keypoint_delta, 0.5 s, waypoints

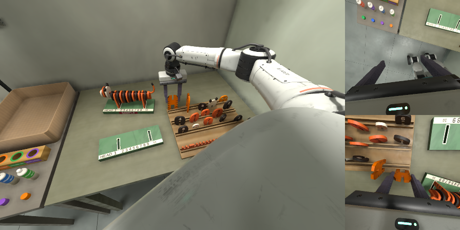R 1 492 537, 0 100 0, -99 0 -16, 57. L -399 244 -20, 0 100 0, 79 0 61, 128. Base. Head -38 49. Camera 588, 0 76 65, 100 0 0

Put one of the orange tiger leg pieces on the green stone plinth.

R497474497490500497510500502 L500500500 B500500500
